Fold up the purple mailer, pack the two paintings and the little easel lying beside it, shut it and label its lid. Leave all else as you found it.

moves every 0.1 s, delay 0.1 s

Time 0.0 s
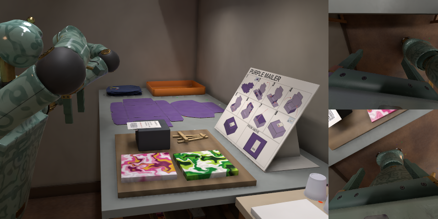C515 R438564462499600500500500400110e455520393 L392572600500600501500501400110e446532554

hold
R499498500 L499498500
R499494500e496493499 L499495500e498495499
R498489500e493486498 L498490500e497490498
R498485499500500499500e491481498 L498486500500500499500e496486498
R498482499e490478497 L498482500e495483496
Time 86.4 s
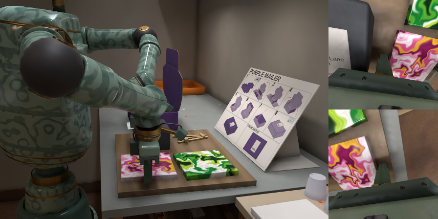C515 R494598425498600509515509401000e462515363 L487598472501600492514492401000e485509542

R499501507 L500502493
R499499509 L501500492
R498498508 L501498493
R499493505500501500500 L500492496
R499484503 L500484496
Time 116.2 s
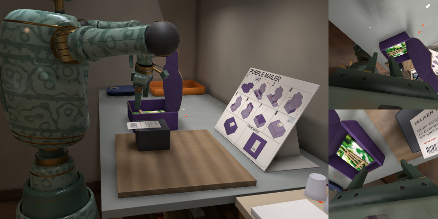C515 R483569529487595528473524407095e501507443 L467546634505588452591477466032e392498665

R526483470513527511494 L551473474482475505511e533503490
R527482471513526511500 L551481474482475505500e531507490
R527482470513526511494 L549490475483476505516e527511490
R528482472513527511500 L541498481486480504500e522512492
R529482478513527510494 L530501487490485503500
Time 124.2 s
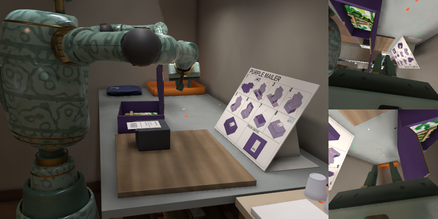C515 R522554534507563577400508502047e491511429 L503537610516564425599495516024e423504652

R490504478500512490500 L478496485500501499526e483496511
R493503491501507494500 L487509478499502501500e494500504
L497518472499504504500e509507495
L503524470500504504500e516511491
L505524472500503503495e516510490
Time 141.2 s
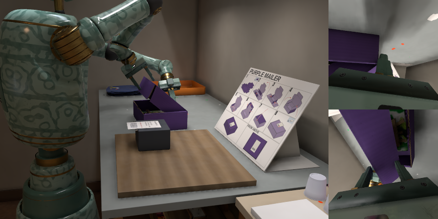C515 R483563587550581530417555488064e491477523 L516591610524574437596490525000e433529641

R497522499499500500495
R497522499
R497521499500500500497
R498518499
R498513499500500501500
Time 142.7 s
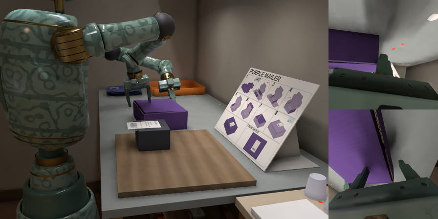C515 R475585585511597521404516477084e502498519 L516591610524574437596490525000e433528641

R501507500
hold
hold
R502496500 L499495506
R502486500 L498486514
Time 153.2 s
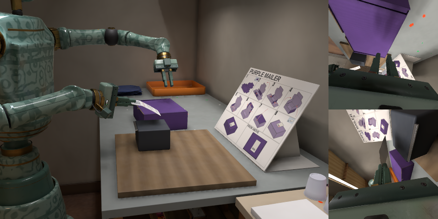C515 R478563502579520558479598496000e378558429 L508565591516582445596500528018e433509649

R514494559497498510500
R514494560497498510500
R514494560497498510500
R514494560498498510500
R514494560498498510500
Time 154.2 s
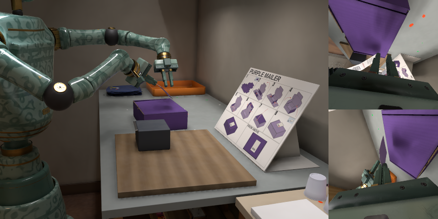C515 R494557568560551561446582484000e421551479 L509565591516582445596501528018e433509648

R501499504500500501500
hold
hold
hold
hold
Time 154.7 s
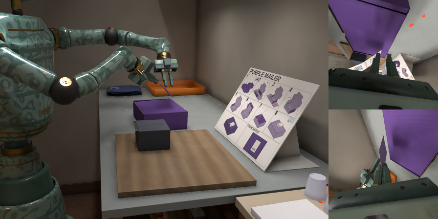C515 R495556572558553561444581483000e423549483 L508565591516582445596501528018e433509649

hold
R499500499
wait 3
R500508500
R499518500
R497526499
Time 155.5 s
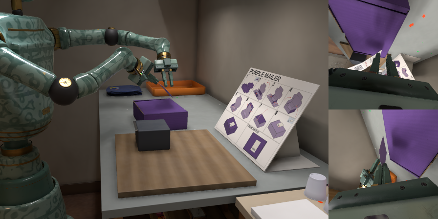C515 R495558572558553561444581483000e423549483 L508565591516582445596501528018e433509649

R495529498 L499501499
R492527497 L498507492
R490522497 L497516483
R490521497 L496526472
R491521497 L495532466
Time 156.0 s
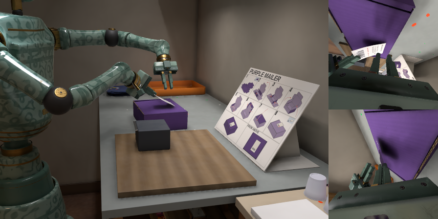C515 R492572571558553561444581483000e418557481 L508569588516582445596501528018e433511647

R493516498e490512500 L496528470
R496511499 L497520479500499499500
L498513489
L498510497
R499500500 L500508501
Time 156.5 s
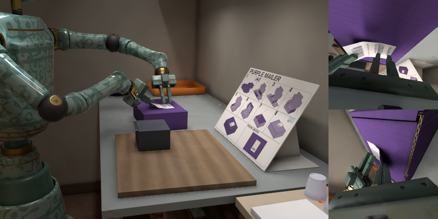C515 R489580570558553561444581483000e413562481 L506582574516582445596500529018e437518641

R499500500500500500514 L500507501
L500506500
hold
hold
hold
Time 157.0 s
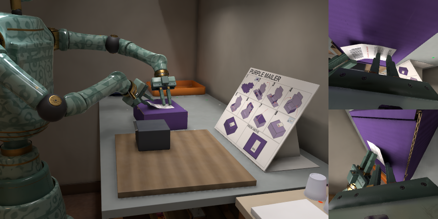C515 R489580570559553561444581483014e413562481 L506584575517581444596500529018e437519640

hold
hold
R497497497
R493494493
R487490487
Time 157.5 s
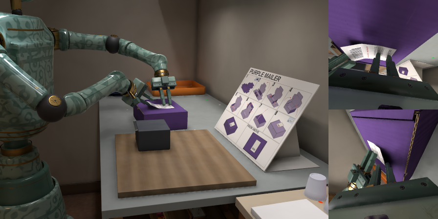C515 R488579569559553561444581483014e413563480 L506584575517581444596500529018e437519640

R481485483500500500505e497497475
R476481478e500488465
R474479476500500501534e502481460 L499504500
R477482479e501482467 L493498498e499492503
R483487485e499487477 L486492496
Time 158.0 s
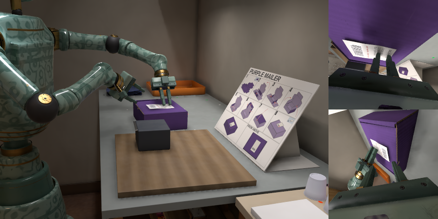C515 R476570558559553561444581484049e412559464 L506584575517582445596500529018e436519641

R490492493e500493488 L479491494
L476497493
L485503496
L495507499
L499508500
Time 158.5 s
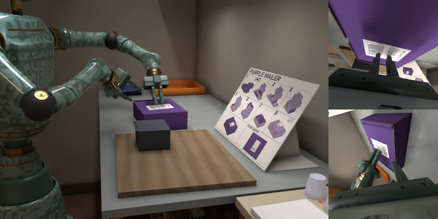C515 R473567556558554561443581483049e412555458 L497583572517582445596500529018e434515646

L499507499
L499505500
L498504500
L493498498
L486491496
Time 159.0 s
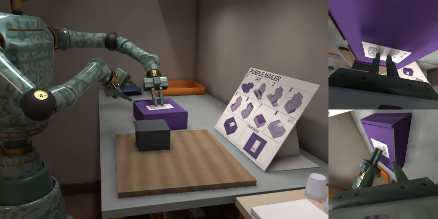C515 R473567556558554561443581483049e412555458 L497584572517582445596500529018e434516646

L479490493
L477496493
L484504496
L495507499
L499508500
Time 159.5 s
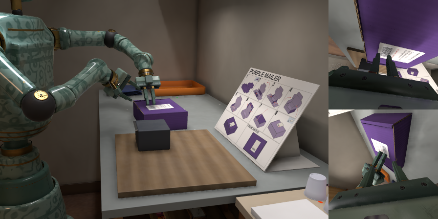C515 R473567556558554561443581483049e412555458 L488583569517582445596500529018e432512650

L500507500
L499504500
L499504500
hold
hold
R497494495 L499495505
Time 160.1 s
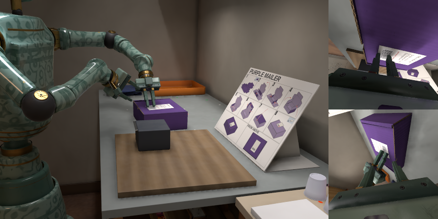C515 R473567556558554561443581483049e412555458 L488584569517582445596499529018e432514649

R492488489500500500508 L499484510500500501510
R487481483 L498467516
R484477480500500500522 L497456521500500500524
R486479483 L497453523
R491485488 L498455523500501500531
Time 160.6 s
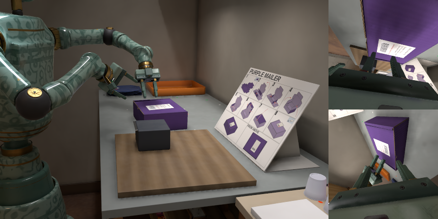C515 R468560549559553561443581484080e411551451 L487572576517582445596500529049e428508656

R496492494 L498463518
R498497498 L499474512500500501500e492485506
L499487506e496490502
L499495502e499499501
Le500500500
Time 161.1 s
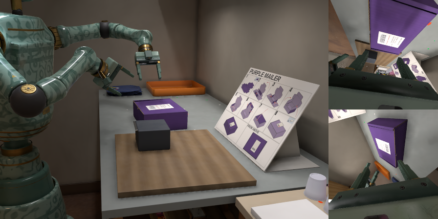C515 R465556546558554561443581483080e410549448 L487555584516582445596500529080e422500661

hold
hold
L499500500
hold
hold
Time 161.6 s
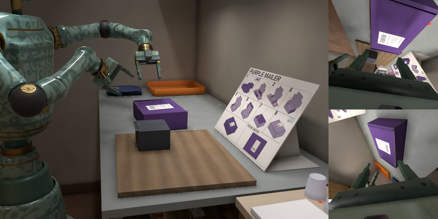C515 R465556546558554561443581483080e410549448 L487555584516582445596500529080e422500661

hold
hold
hold
hold
hold
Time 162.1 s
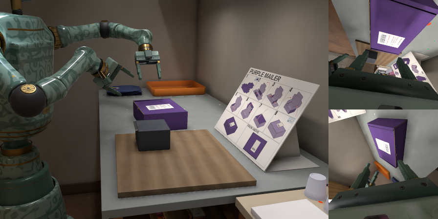C515 R465556546558554561443581483080e410549448 L487555584516582445596500529080e422500661

hold
hold
hold
hold
hold
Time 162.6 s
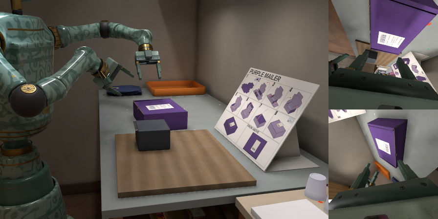C515 R465556546558554561443581483080e410549448 L487555584516582445596500529080e422500661

done
